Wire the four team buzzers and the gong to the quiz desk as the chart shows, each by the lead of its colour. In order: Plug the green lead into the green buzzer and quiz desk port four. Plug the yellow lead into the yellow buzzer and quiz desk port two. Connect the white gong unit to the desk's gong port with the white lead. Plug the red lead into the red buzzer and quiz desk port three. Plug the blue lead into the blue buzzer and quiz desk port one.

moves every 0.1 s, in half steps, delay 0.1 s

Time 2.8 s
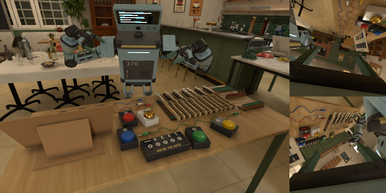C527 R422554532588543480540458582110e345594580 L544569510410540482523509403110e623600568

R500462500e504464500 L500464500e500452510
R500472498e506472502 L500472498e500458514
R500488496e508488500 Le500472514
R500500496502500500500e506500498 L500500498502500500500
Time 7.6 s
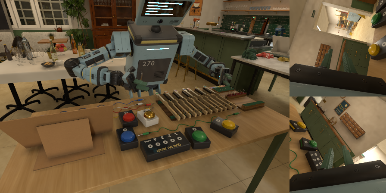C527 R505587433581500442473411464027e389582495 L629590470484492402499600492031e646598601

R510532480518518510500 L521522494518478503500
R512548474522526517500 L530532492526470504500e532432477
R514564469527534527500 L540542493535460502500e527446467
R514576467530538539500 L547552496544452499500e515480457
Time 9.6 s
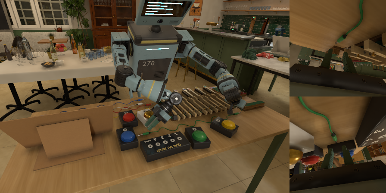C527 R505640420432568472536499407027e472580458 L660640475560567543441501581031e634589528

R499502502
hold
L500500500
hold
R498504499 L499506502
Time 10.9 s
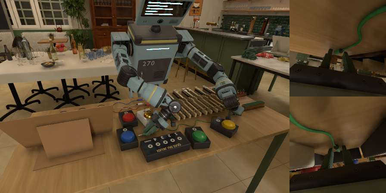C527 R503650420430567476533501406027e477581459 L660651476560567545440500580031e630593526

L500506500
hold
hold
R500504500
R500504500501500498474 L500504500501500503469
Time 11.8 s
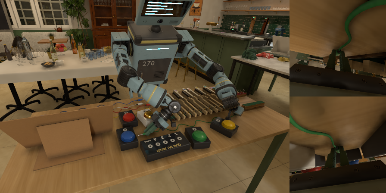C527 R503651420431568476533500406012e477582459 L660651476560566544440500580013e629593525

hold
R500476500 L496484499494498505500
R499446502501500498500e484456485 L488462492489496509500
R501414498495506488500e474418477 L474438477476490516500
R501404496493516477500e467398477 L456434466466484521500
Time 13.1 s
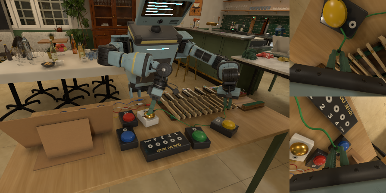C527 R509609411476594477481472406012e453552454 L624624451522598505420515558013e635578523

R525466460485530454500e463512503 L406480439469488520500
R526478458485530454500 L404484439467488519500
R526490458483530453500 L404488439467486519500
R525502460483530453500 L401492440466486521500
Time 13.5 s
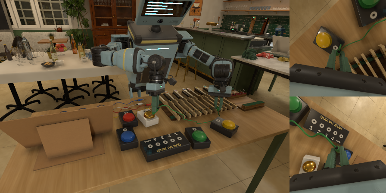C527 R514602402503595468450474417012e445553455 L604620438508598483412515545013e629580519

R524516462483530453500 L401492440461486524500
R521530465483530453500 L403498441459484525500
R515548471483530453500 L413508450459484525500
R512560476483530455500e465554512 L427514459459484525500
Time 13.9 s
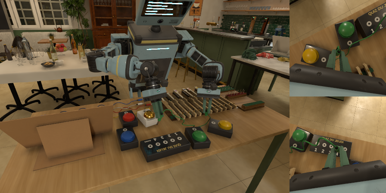C527 R519606394525585453425486435012e438560456 L583619426495590457405509531013e622587516

R509568486487524462500e473552513 L449520474464486522500
R506566494491514474500 L471522487472488516500
R503556497495506488500 L487524496482492509500
R500544500 L490524497492496506500
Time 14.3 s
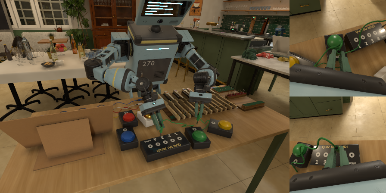C527 R520620391536573442415500448012e433571458 L573623421487576436402501520013e619597520

R500524500 L494514498
R500508500
hold
hold
L502502501
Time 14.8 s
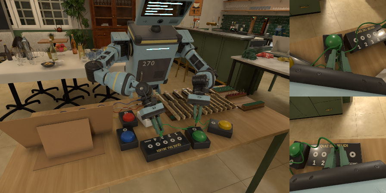C527 R520624391536572441415500448012e433575459 L572625421487574435402499519013e619600521

hold
L502502501
L502502501
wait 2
L500506500
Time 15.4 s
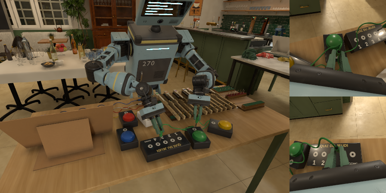C527 R520624391536572441415500448012e433575459 L572626421487574435402499519013e619600522

L499512497
L499516497
L499514497
L498510499
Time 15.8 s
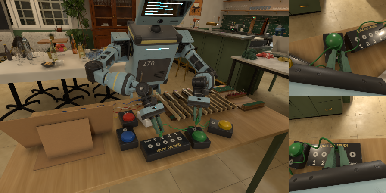C527 R520624390536572441415500448012e433575459 L572628420487575435402500519013e618601522

L497506501
L492502504
L486500506
L478500510
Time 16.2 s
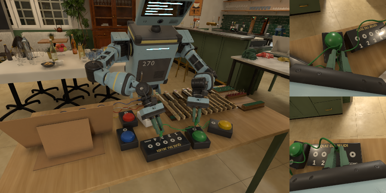C527 R520624390536572441415500448012e433575459 L571629421487574435402499519013e618602522

L476500511
L474500511
L474500511
L474502511
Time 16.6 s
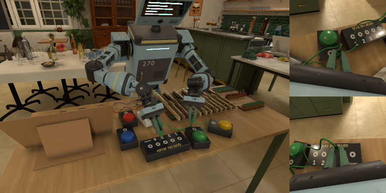C527 R520624390536572441415500448012e433575459 L565629423487574435402499519013e616603522

L476500509
L486500506
L497498501
L507488498
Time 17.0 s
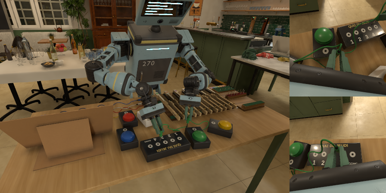C527 R520624390536572441415500448012e433575459 L561629425487574435402499519013e614604521

L514476494
L527476487
L539484483
L541494481
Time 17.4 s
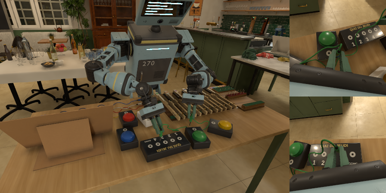C527 R520624391536572441415500448012e433575459 L566625423487575435402499519013e616602521

L534500485
L519502491
L507500498
hold
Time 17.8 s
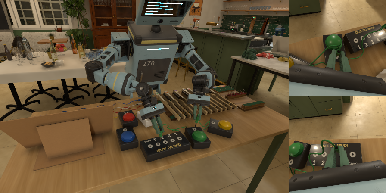C527 R520624390536572441415500448012e433575459 L572625420487574435402499519013e618601521

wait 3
L498500499
hold
L497498501
hold
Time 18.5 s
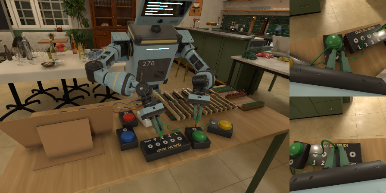C527 R520624390536572441415500448012e433575459 L572625420487575435402499519013e618601521

L500500500
hold
R496502501 L500502500
R489502501 L497506501498500499500
R487506502 L497512503
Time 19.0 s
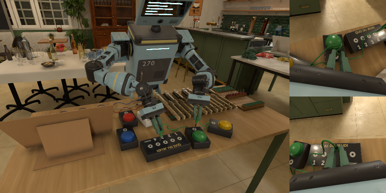C527 R520624391536572441415500448012e433575459 L571625420487574435402499519013e618601521

R491512503 L499514504
R495518503 L502514501
R498520499 L502514501
R500518500498502499500 L500512500
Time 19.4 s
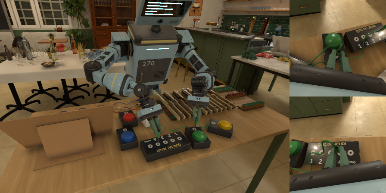C527 R518627391536572441415500448012e431576460 L571628421487574434402500519013e618602522

R500514500 L500510500
R500512500500500500500 L500508500
R500510500 L500508500
R500508500 L500508500
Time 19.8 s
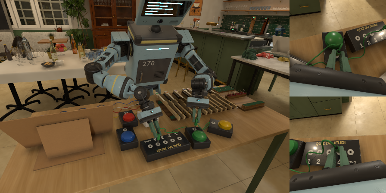C527 R518630391536572441414500448012e432578460 L571630421487574434402500519013e618603523

hold
hold
hold
R499500502
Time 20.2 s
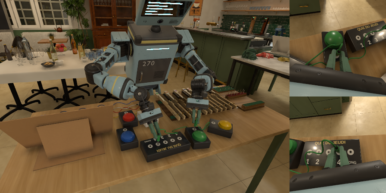C527 R518632391536572441414500448012e432578460 L571631421487574434402500519013e617604523

R499504502 L500504500
R501508503 L500508500
R501512503 L500512500500500500500
R501512503 L502512501
R501516503 L502514501
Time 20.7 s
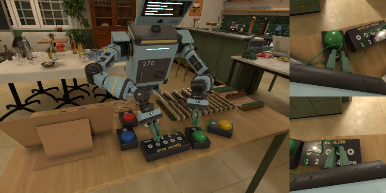C527 R518633391536572440414500448012e432579460 L571632421487574434402500519013e617604523

R501518503 L500518500
R501520503 L500520500
R499518502 L500516500
R499520502e503500499 L500520500
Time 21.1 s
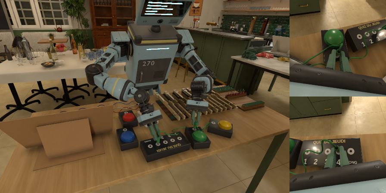C527 R518634391536571440414499448012e432580460 L571634421487573433402500519013e617605524

R500526500 L500524500
R502530501 L500528500
R499534502 L500532500
R499534502 L500532500
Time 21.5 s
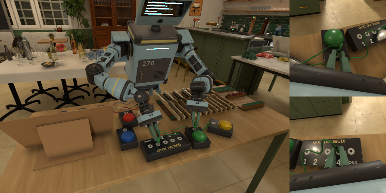C527 R518635391536571439414499448012e433580460 L571635421487572432402500519013e617606524

R499530502 L500526500
R499522502 L502524501
R499522502
R499520502 L500522500
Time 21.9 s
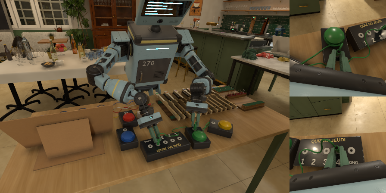C527 R518638391536571439414499448012e433581460 L571637421487572432402500519013e616607525

R499516502 L500516500
R499510502 L500512500
R499506502 L500506500
R499500502 L502502501
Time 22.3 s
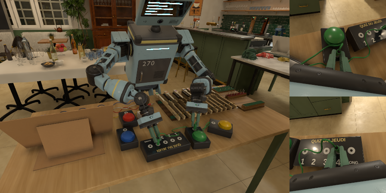C527 R518638391536571439414499448012e433581460 L571637421487573433402500519013e616607525

L501500503
R499498502
hold
hold
R499498504500500500514 L499500502503500499513
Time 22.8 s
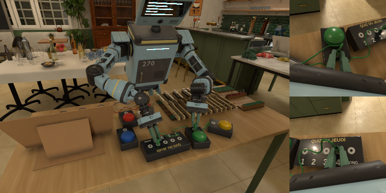C527 R518638391536572440414500448012e433581460 L571637421487573433402500519013e616606524

hold
L499500502500500500500
hold
R497498501 L501498503
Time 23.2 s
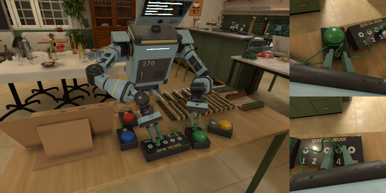C527 R518637391536572440414500448026e433581460 L571637421487574434402500519026e616606524

R490486512 L503488511
R480474525501498503500 L502474526
R464460543503496505500 L502460547503502497500
R447454557505492512500 L502454561511506493500e534478511
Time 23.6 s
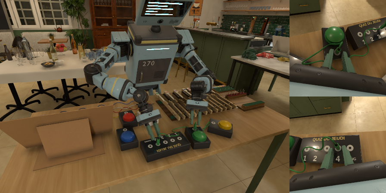C527 R514633395535573441415499447026e426578462 L572633425487574434402500520026e620606527

R432460565508482528500 L500458569522514482500e531462495
R422466568512472541500 L498466575531522474500e520454481
R411470571515468546500 L495470578534524471500
R402474572517468547500e448450526 L494474580537524469500
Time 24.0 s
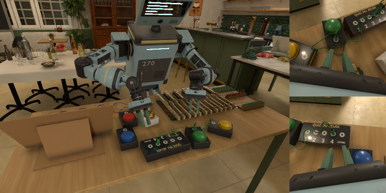C527 R502625408528581449423487437026e416570465 L571625438490584446405508529026e625599526

R394478572516468549500e449456530 L493478584537524469500
R389480566516468549500 L492480586537524469500e494460473
R385484561517468547500 L489482589537524469500e497446470
R380488555515468546500 L489486589537524469500e497436468
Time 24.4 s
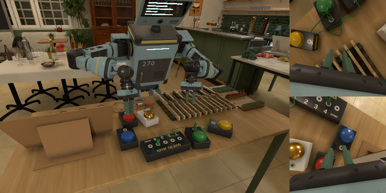C527 R480619423508593463447473419026e405561472 L570620456503595469415519549026e625591520

R376492550515470546500 L491490589537524469500e493434469
R376492541516470549500 L494490588537522469500e487434469
R376494535516468549500 L494494586539522470500e479438466
R378498529516468549500 L494498582539524470500e471444466
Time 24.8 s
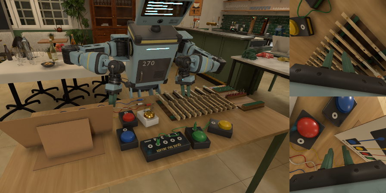C527 R453617434483595473478470407026e394558482 L568617475522597492430521568026e624577514

R384500523516468549500 L495498578537524469500e464446468
R394500518514468548500 L495498570537522469500e456444467
R406504513514468548500 L498502562537522469500e449448468
R420506509515470546500 L499504552536522471500e445456468
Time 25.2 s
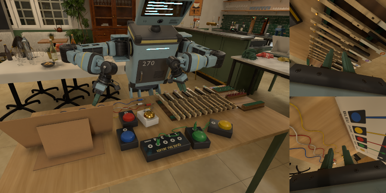C527 R429617440457587476511479403026e387558491 L566617492544589512447515584026e617565507

R442506505512474541500 L501504538531520474500e448464473
R461506503511478533500 L502504526525516479500e454474479
R477506501507484523500 L502506515517510484500e464484487
R487508502504490516500 L501508509511506491500e475494492
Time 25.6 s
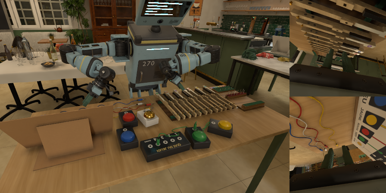C527 R415618441437573473535495406026e385560494 L567618502563574522463504593026e606557501

R496506501501496509500 L501504503506504495500
R500502500
hold
hold
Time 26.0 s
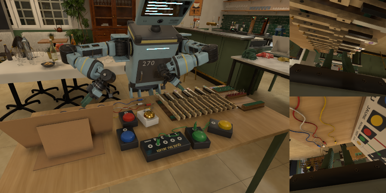C527 R413619441433569472539500408026e386560493 L567620503567570524466500594026e603556500

hold
B499497500
B499492500
B500487500
B500483499
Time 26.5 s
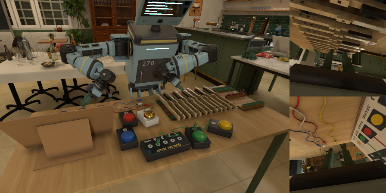C527 R412619441433569472539500408026e384560493 L566620502567570524466500594026e601556500

B499478499
B499475499
B499472500
B499468500
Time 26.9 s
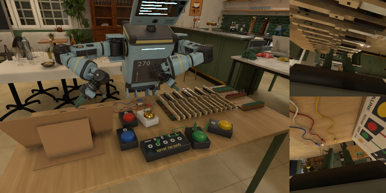C527 R403619439433569472539500408026e376560490 L557620499567570524466500594026e593556497

L498500499 B498466499
B498465499
B499463499
B499463499
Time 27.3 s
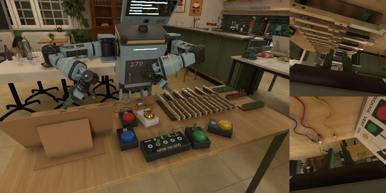C527 R389619435433569472538500408026e362560486 L542620495567570524466500594026e578556493

B498463499
B498464499
B499466499
B499468499
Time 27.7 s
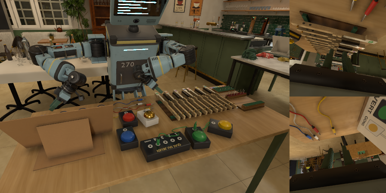C527 R373619430433569472538500408026e346560482 L527619490567570523467500594026e563556488

B499470500
R500500500 B499473500
B499476499
B499480499
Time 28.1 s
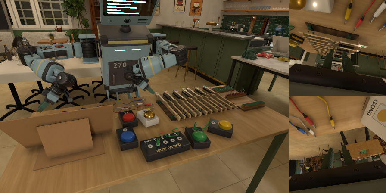C527 R360619426433569472538500407026e333560478 L514619486567570523467500594026e550556484

B499485500
B500490500
B500494500
hold
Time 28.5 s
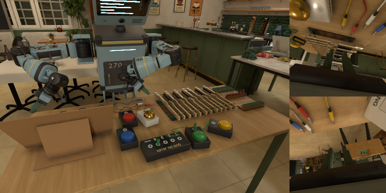C527 R353619424433569472538500407026e326560477 L507619484567570523467500594026e543556481

hold
hold
R506526500 L506526502e492492498
R511556497 L507554504e481486494
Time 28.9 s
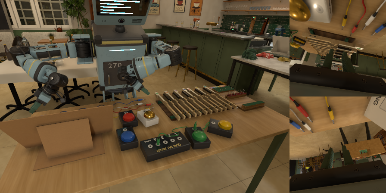C527 R353619424433569472538500407026e326560476 L507619484567570523467500594026e543556481

R512574495500498500500 L509572505500498500500e469486491
R513578498 L510578503e471500491
R510568501500498500500 L508568502499498502500e483518495
R506550500 L503550503
